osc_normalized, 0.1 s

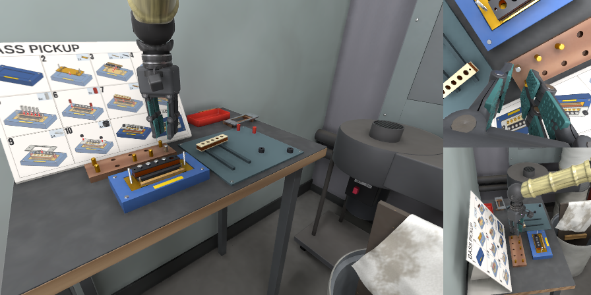R 889 -397 68, 0 0 -100, 87 49 0, 24. Camera 455 -71 274, 55 -71 -44, -79 -62 1

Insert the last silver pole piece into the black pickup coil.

[0.003, 0.000, -0.012, -0.001, 0.001, -0.009, 0.57]
